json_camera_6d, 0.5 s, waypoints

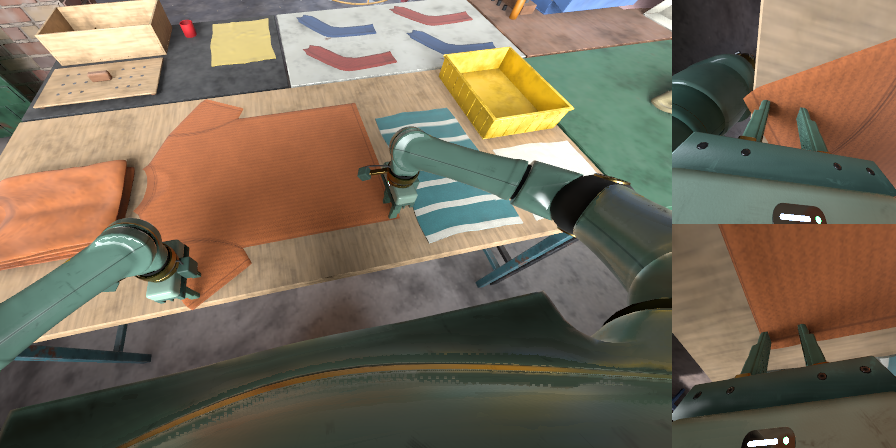R 145 -46 689, -1 50 87, -21 -85 48, 39. L -325 139 585, 1 49 87, -20 -85 48, 39. Base. Camera 1391, 0 -49 -87
{"right": {"position": [0.145, -0.046, 0.689], "rotation": [-0.977, 0.177, -0.115, -0.211, -0.851, 0.482], "gripper": 0.039}, "left": {"position": [-0.325, 0.139, 0.585], "rotation": [-0.980, 0.179, -0.089, -0.200, -0.852, 0.484], "gripper": 0.039}, "base": [0.000, 0.000, 0.000]}

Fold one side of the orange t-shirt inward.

{"right": {"position": [0.145, -0.046, 0.692], "rotation": [-0.978, 0.177, -0.115, -0.211, -0.852, 0.480], "gripper": 0.036}, "left": {"position": [-0.325, 0.139, 0.587], "rotation": [-0.980, 0.180, -0.088, -0.200, -0.853, 0.483], "gripper": 0.036}, "base": [0.000, 0.000, 0.000]}
